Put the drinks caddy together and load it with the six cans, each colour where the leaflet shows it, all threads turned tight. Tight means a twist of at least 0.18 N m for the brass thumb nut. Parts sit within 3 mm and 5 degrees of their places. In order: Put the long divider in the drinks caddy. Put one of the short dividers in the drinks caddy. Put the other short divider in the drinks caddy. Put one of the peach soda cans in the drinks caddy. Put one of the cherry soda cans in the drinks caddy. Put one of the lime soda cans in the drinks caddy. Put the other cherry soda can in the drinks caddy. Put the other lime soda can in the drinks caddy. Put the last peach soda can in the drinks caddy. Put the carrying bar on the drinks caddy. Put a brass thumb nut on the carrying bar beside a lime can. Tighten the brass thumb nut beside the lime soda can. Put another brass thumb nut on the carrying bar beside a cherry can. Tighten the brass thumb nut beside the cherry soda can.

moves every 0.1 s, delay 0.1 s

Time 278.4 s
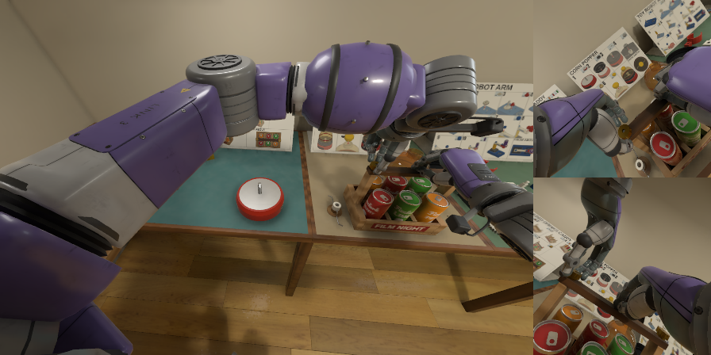C544 R599573329506572569505431572000t516552621i525555626m506555626r490542559e613564206 L571570333501600499475499403031t515476624i524430625m506429625r490460565e489524316 E529544

Lt500496500i500504500m500504500
Lt500496500i500504500m500504500
Lt500501500i500504500m500504500
Li500505500m500504500
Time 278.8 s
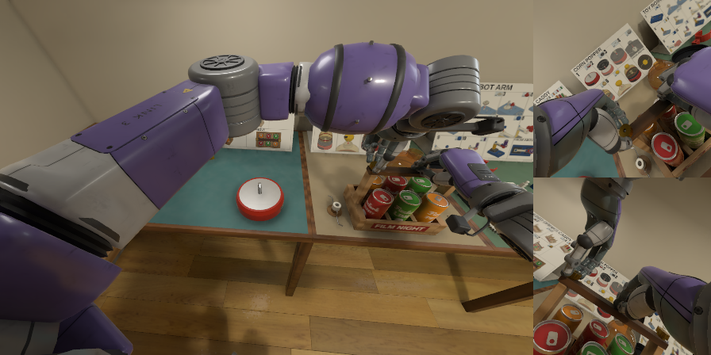C544 R599573329506572569505431572000t516552621i525555626m506555626r490542559e613564206 L571570333500600499477499403022t515472625i524435625m506434625r490460566e490524316 E529544

Li499500500m500504500
Lm500504500
Lm500505500
Lm500505500
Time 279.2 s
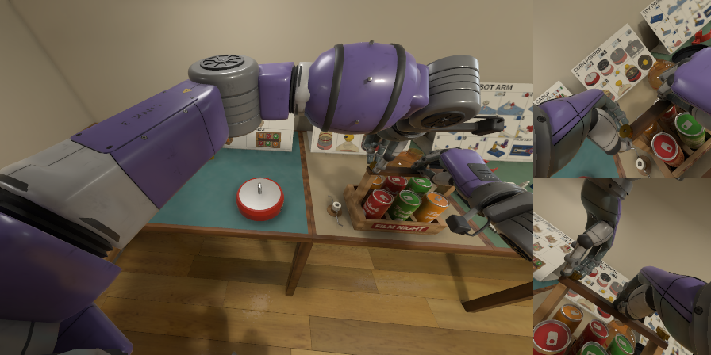C544 R599573329506572569505431572000t516552621i525555626m506555626r490542559e613564206 L571570333500600499477499403021t515474624i524436626m506439625r490460566e490524316 E529544

Lt501491498i500505499m500503498
Lt501481495i499509497m500507496r500500497
Lt502478493i499511497m499509495
Lt502477492i498511496m499510495r500500497
Lr500500497
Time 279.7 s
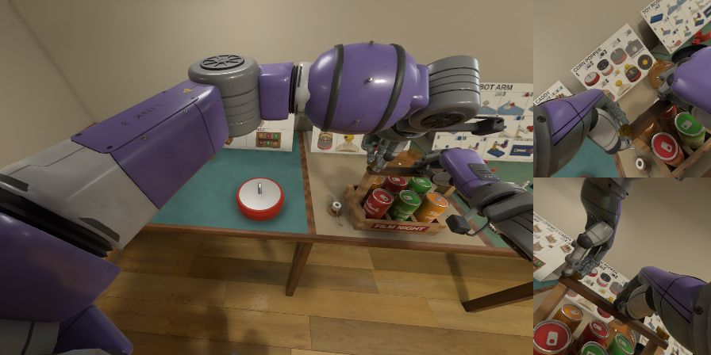C544 R599573329506572569505431572000t516552621i525555626m506555626r490542559e613564206 L571570333500600499477499403017t515471624i524437625m506441625r490460563e490524316 E529544

Li498512496m500511495
Lr500500497
Lr500499497
hold
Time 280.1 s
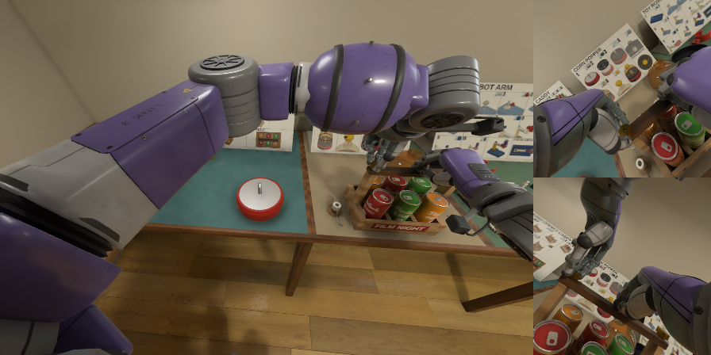C544 R599573329506572569505431572000t516552621i525555626m506555626r490542559e613564206 L571570333500600499477499403016t515470624i524437625m506441624r490460560e490524316 E529544

hold
Lt502477492m500510496r500499498
L501500502
hold
Lr500499499
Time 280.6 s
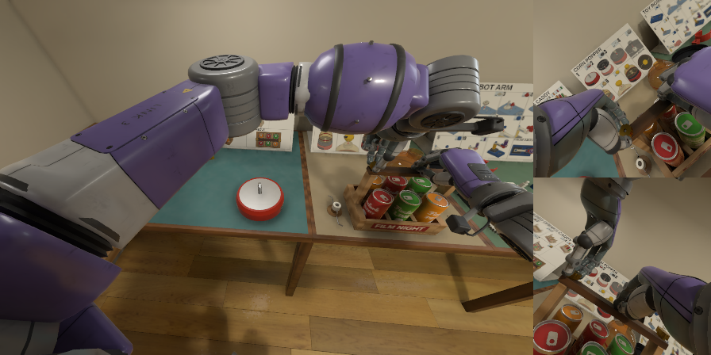C544 R599573329506572569505431572000t516552621i525555626m506555626r490542559e613564206 L571570333500600499477499403016t515471624i524438625m507441625r490458556e490524316 E529544

hold
Lt502476492i498512496
L501500502499502500500t503471489i497515495m499513494
L501500502499508500500t503468487i497516494m499514493
L501500502500513500500t503468486i497517494
L501500501500516500500
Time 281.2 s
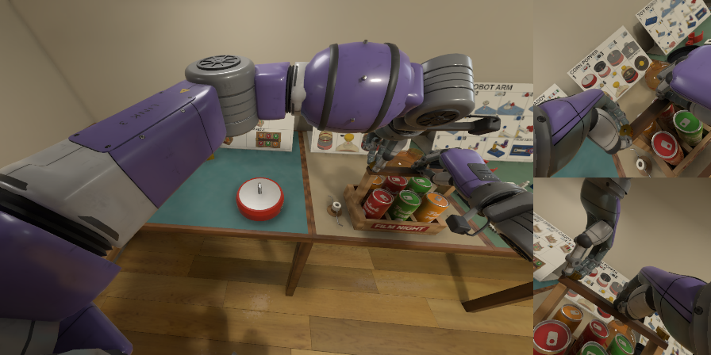C544 R599573329506572569505431572000t516552621i525555626m506555626r490542559e613564206 L571570333500600499470499405016t516471624i524438625m507442625r490457556e489524316 E529544

L502500501500517500500
L503500501500517499500e488498504
L503500501500516499500
L503500500499517500500
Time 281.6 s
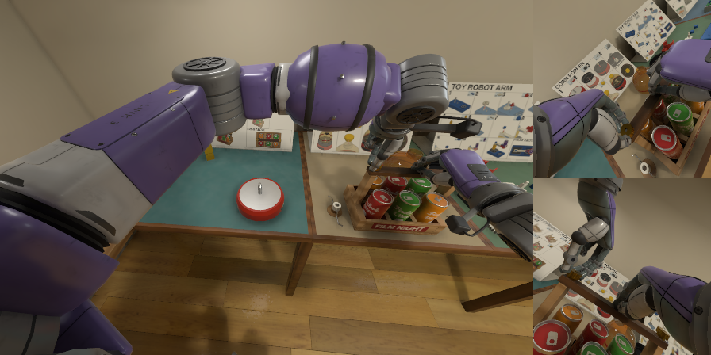C544 R599573329506573569505431572000t516552621i525555626m506555626r490542559e613564206 L571571333500600499449499414014t515469624i524437625m507444624r490457556e483526318 E529544

L503500500499517500500i497518493m499510495
L503500500500517499500
L503500499500516499500
L503500499499512500500
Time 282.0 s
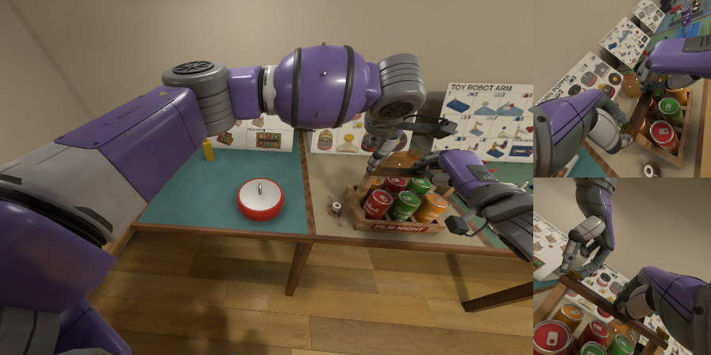C544 R599573329506572569505431572000t516552621i525555626m506555626r490542559e613564206 L571571334500600500430500428014t519469624i523436626m506445624r490457556e479527320 E529544

L504500499499509500500t498470487i498520492m499508495
L504500499500507500500
L503500499500506500500
L503500499500506499500
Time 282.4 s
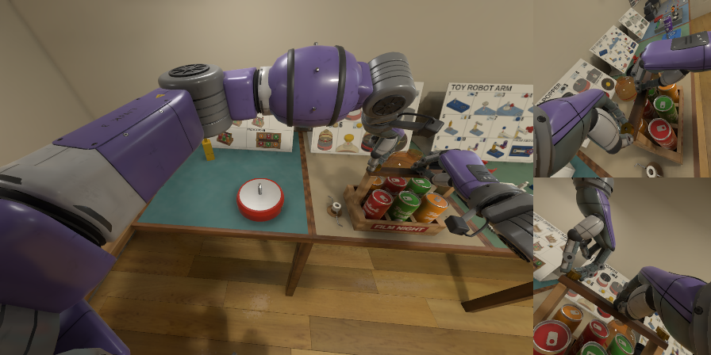C544 R599573329506572569505431572000t516552621i525555626m506555626r490542559e613564206 L571571334500600499423499437013t519469624i522436626m505445624r490457556e477528320 E529544

L503500499499506499500t496470487i499521492m500507496
hold
hold
L501501501500500500500
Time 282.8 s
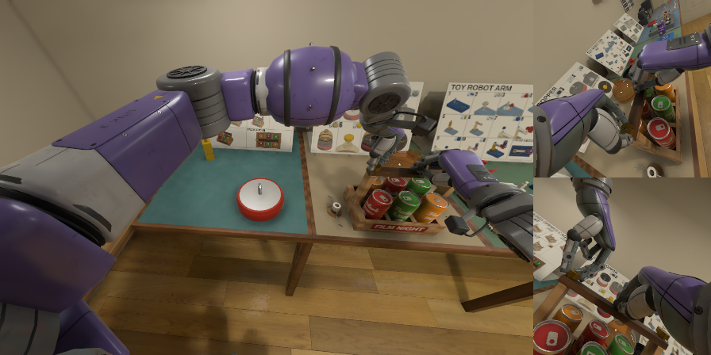C544 R599573329506572569505431572000t516552621i525555626m506555626r490542559e613564206 L571571334501600499420500441013t519469624i523436626m505445624r490457556e476528320 E529544

Lt495470487
hold
Lm500506497
Lt508480493i496524491m500508496
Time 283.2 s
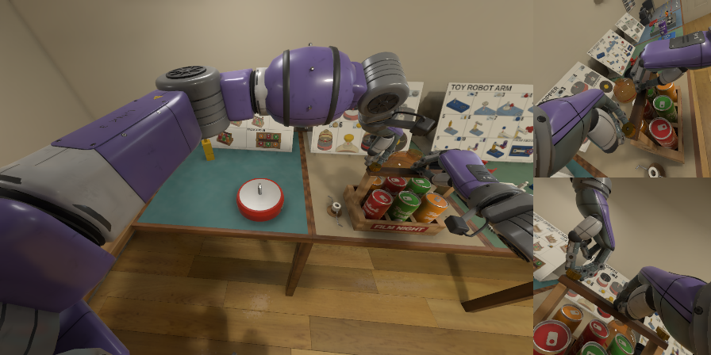C544 R599573329506572569505431572000t516552621i525555626m506555626r490542559e613564206 L571571334501600499420500440001t507459620i524437625m505448622r490457556e475528320 E529544

Lt511480491i497518493m500511495
Li496518494
Lt510479490i495519493m498512495
Lt509480490i495519493m497511495
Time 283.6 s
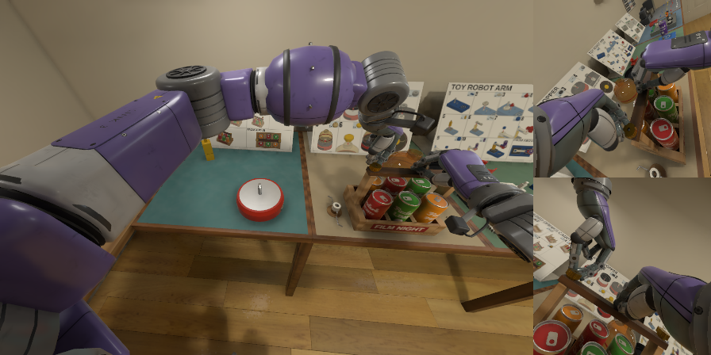C544 R599573329506573569505431572000t516552621i525555626m506555626r490542559e613564206 L571571335501600500420500440000t509456620i525439626m508447623r490457556e476528320 E529544

Lt508488494i496513495m498505497r500501502
Lt507507501i498501498m500492501r500501505
Lt507521503i500492499m500482502r500502509
Lt507524504i500491500m500482503r500502508
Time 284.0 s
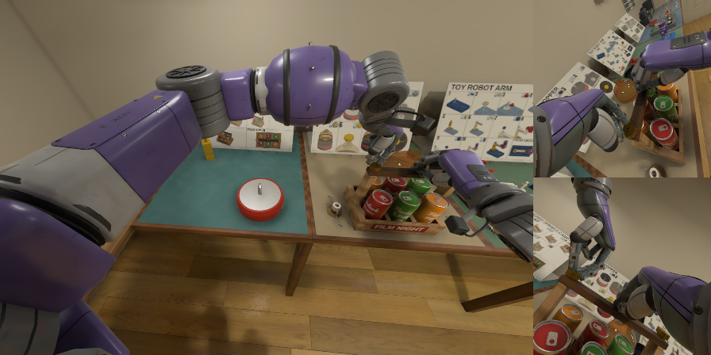C544 R599573329506572569505431572000t516552621i525555626m506555626r490542559e613564206 L571571335501600500420500440003t508458619i524437625m506443624r490458559e476528320 E529544

Lt509524504i499491500r500501505
Lt504510502i499496500
Lt500501501m500499500
R500513502 L501500501t498496500i500501500
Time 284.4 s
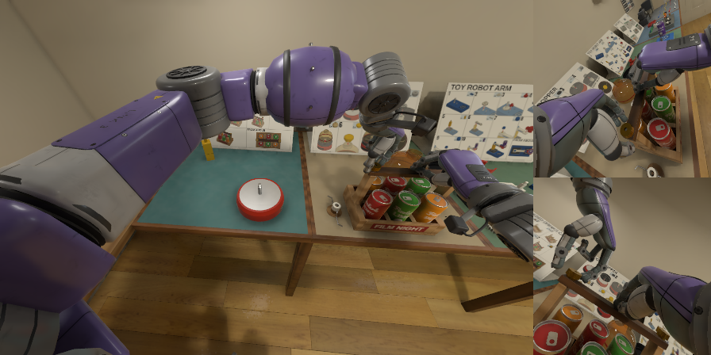C544 R599573329506572569505431572000t516552621i525555626m506555626r490542559e613564206 L571571334501600499420500441040t517482624i524428625m506428626r490460566e476528321 E529544

R500502502e499501503 L502489500500501501500m500501499
R501487502e501496505 L502474500
R502467501r500499501 L499460500t500498500
R503450496t500501500i498494498 L493451499m500501500
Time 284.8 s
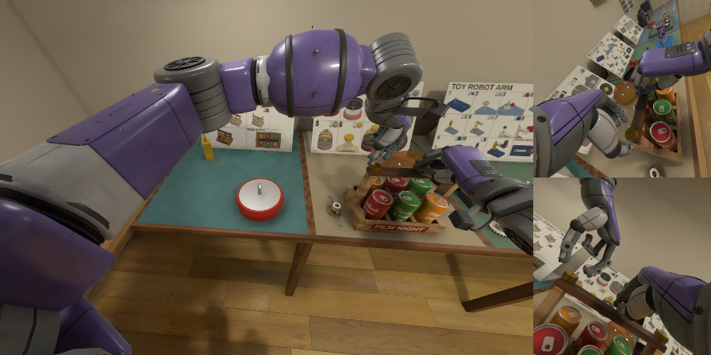C544 R599570329506574567506433574000t516549622i524554626m506552626r490542559e612564206 L571564333500600499419499441035t515479624i524429625m506429625r490460566e476525320 E529544

R508450485t500502500m500495498r500500499 L482451500
R515458475t500503499 L470458501t500503500i500496500m500497500
R523473465t500495501i499501499m500502499r500500501 L459473501t500509500i500491500m500491500e462486503
R525490460t499478503i502514501m500516500r500499505 L453489500i500491500m500491500
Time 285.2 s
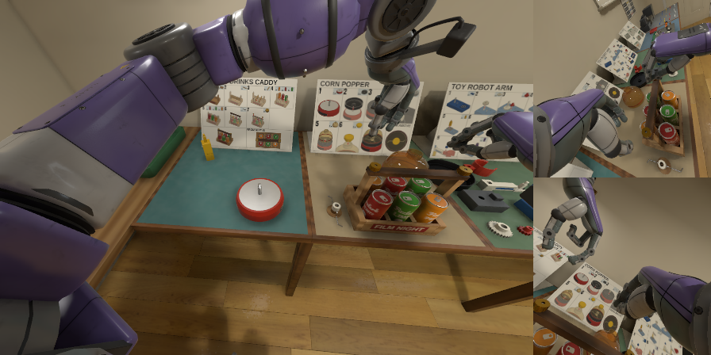C544 R602552323506574567506433574000t516549622i524554626m506552626r490542558e617552203 L564546333500600499419500441034t515478624i524429625m506429625r490460566e471517320 E529544

R522497465t499467503i502524501m500525501r500499506 L458498500
R516499475t499469502i500523500m500522500r500499505 L470501500
R509501487m500514499r500500503 L484502501
R503501495r500500502
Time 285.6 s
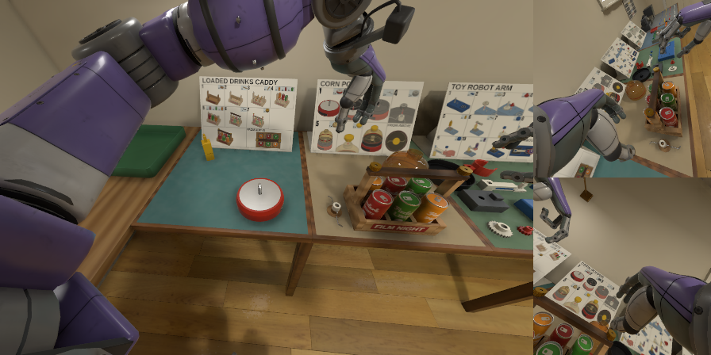C544 R612549308506574567506433574044t515518625i525577626m506576626r490540565e619543186 L546543333500600499419500441051t515486624i524420625m506420625r490460566e455516321 E529544

hold
Rm500501500
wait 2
L499500500
L499500499
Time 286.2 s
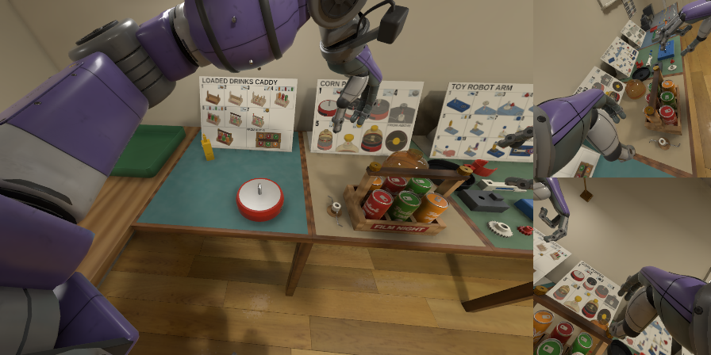C544 R612549307506574567506433574052t514513625i524580626m506580625r490540566e619542184 L546543333500600499419499441052t515486624i524420625m506420625r490460566e454516321 E529544

hold
hold
hold
hold
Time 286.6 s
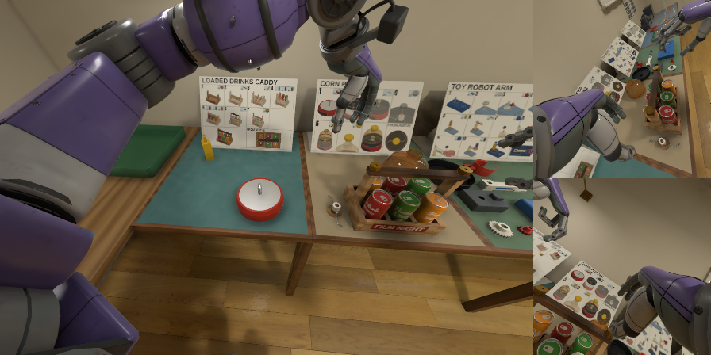C544 R612549308506574567506433574052t514513625i524580626m506580625r490540566e619542184 L545543333500600499419499441052t515486624i524420625m506420625r490460566e453516321 E529544

hold
hold
hold
hold
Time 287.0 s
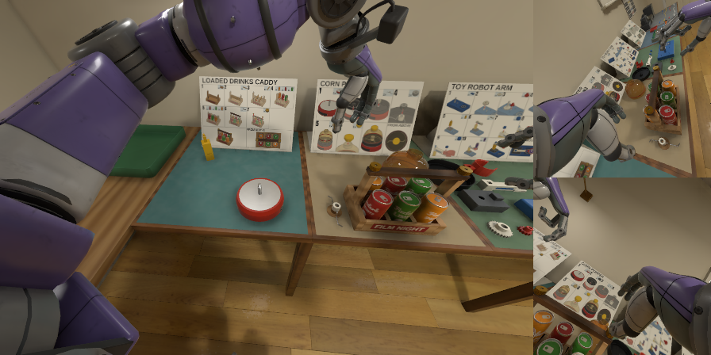C544 R612549308506574567506433574052t514513625i524580626m506580625r490540566e619542184 L545543333500600499419499441052t515486624i524420625m506420625r490460566e453516321 E529544

hold
hold
hold
hold
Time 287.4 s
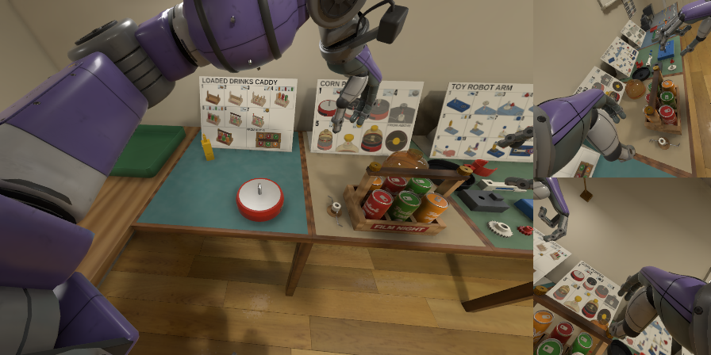C544 R612549308506574567506433574052t514513625i524580626m506580625r490540566e619542184 L545543333500600499419499441052t515486624i524420625m506420625r490460566e453516321 E529544

done
